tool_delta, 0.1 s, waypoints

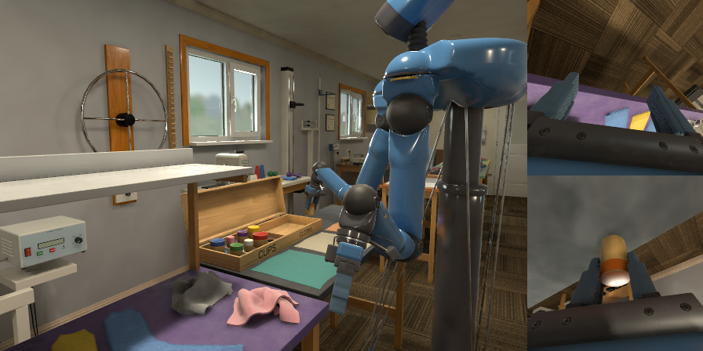R 251 384 1847, -16 94 30, -88 0 -47, 35. L 149 347 684, -28 91 -32, -18 -37 -91, 94. Base. Camera 441, 0 12 99, 100 1 0

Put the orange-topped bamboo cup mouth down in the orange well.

R496500489500500500492 L500500500500500499500 B500500500
